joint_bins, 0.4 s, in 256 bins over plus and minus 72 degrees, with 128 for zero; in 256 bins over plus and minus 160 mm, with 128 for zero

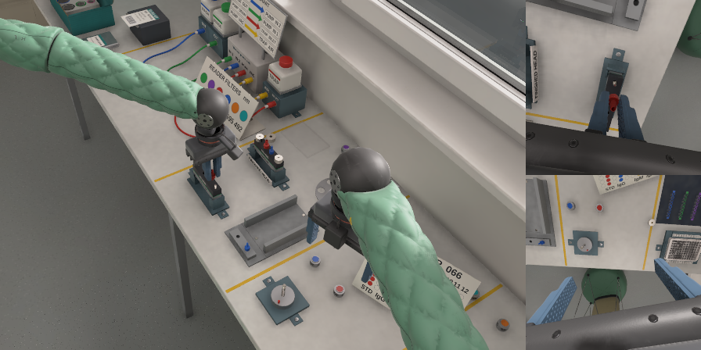R joints 122 55 -100 114 -67 97 -121, 657 -260 294, 0 0 -100, 0 -100 0, 110. L joints 120 39 -121 106 110 -73 132, 756 163 115, 0 -1 -100, -96 28 0, 14. Torso joints 506. Camera 154 -476 1072, 53 42 -74, 66 -75 4

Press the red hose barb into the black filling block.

128 128 128 128 128 128 128 255 126 132 126 126 125 128 123 0 129
